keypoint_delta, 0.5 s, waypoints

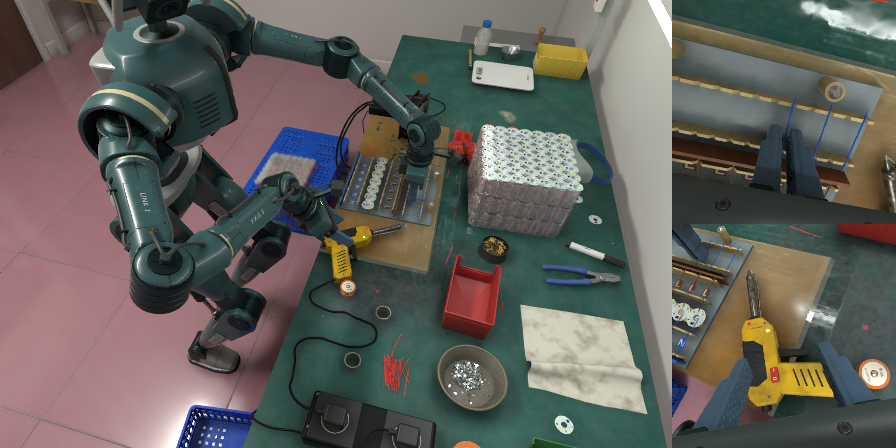R 23 766 692, 60 78 20, 31 1 -95, 62. L 215 839 886, 0 100 0, -26 0 -97, 7. Base. Camera 868, 1 73 68, 100 -1 0

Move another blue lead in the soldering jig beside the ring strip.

R500500500 L500503500501500503499501494
